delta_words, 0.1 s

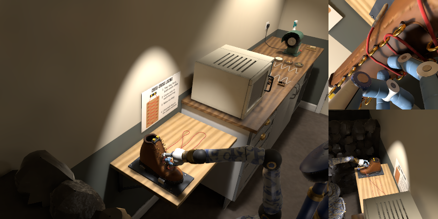R 63 1094 1205, -63 54 55, -51 25 -83, 23, tips 0 28 103, 14 8 146, -13 7 146. Base. Camera 2038, 3 54 84, 100 -5 0

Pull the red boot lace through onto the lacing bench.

R left 1 down 1 away 1 tipaway 0 close 1t500500500i500500500m500500500 B500500500
